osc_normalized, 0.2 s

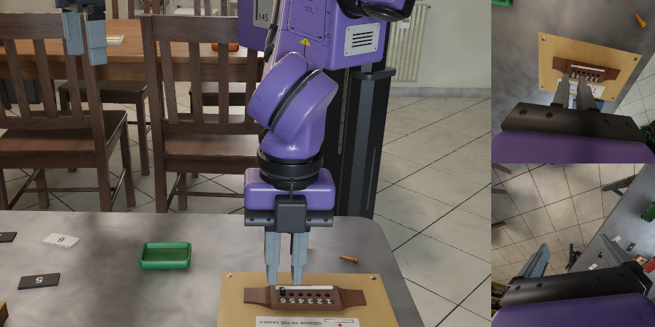R 587 11 241, 0 0 -100, 0 100 0, 94. L 568 523 70, -1 0 -100, -80 61 0, 18. Camera 909 889 427, -56 -72 -40, -80 61 1

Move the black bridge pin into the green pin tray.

[0.000, 0.000, 0.000, 0.000, 0.000, 0.000, -1.00, 0.008, 0.007, -0.020, 0.005, -0.002, 0.017, 0.62]
